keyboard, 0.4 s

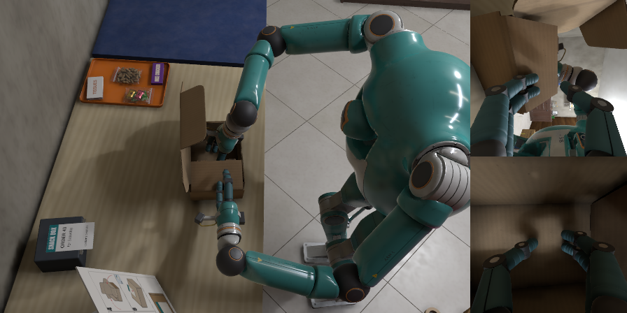R -21 1149 828, -36 93 6, -8 -9 99, 36, tips 0 -25 144, 12 27 147, -12 28 147. L 17 1040 670, -8 7 99, 9 -99 8, 32, tips 0 27 146, 12 -24 146, -12 -21 146. Base. Camera 1171, 3 81 59, 100 -4 0

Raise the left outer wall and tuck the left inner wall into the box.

R> z24 thumb 0 -3 0 L> d4 f23 w7 k17 q4 j10 x11 thumb 0 -1 1 index 0 1 0
